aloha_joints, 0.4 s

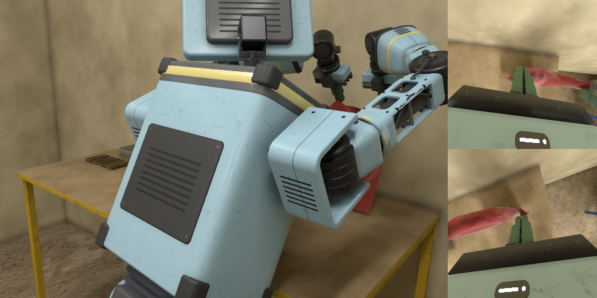R joints 143 15 -94 69 98 -91 -127, 619 -85 1158, 31 -1 -95, -1 -100 1, 1. L joints 137 20 -84 81 76 -89 -119, 635 83 1174, 57 0 -82, 0 -100 1, 2. Torso joints 408. Base. Camera -606 -666 1366, 67 70 -26, 73 -69 1
[2.385, 0.347, -1.458, 1.415, 1.333, -1.555, -2.079, 0.02, 2.492, 0.269, -1.646, 1.203, 1.706, -1.590, -2.209, 0.01, 0.408, 0.000, 0.000, 0.000]

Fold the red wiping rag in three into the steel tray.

[2.385, 0.347, -1.458, 1.415, 1.333, -1.555, -2.079, 0.00, 2.491, 0.270, -1.646, 1.203, 1.706, -1.589, -2.210, 0.00, 0.408, 0.000, 0.000, 0.000]
